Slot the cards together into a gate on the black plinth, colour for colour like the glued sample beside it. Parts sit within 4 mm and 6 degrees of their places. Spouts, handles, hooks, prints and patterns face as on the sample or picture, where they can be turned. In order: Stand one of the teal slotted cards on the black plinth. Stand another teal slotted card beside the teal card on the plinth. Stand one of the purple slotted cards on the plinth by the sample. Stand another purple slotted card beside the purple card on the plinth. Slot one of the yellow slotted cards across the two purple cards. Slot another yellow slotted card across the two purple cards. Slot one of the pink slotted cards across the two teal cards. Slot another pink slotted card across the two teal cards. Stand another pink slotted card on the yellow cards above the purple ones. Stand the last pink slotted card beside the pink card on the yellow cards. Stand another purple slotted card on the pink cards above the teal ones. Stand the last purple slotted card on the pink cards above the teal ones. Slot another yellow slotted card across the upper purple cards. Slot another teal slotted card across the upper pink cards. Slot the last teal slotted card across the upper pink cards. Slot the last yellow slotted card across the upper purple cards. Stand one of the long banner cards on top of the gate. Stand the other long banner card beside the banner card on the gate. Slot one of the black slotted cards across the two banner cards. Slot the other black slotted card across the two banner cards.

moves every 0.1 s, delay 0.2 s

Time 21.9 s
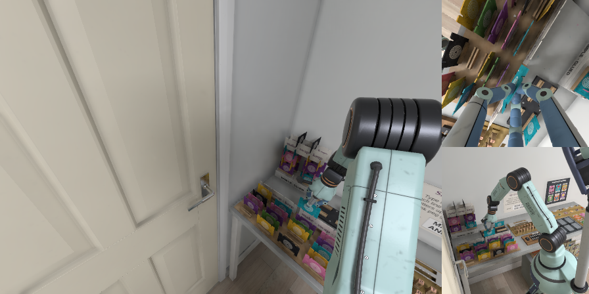C533 R596653377489598515574498567000t500492646i505504646m495504645e563533314

R553506489
R552508489
R551510490499500500500
R544513492
R534515493
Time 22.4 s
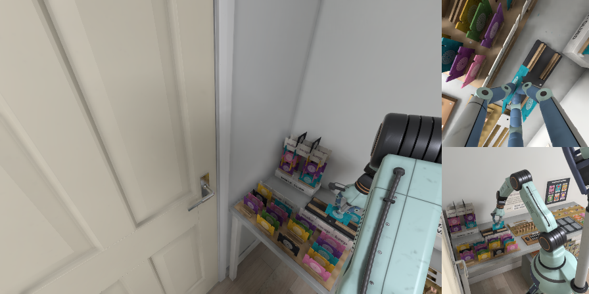C533 R628657371488598513574500567000t500492646i505504646m495504645e583543316

R520516496
R506516499
R500513500
R499507500
R500503500
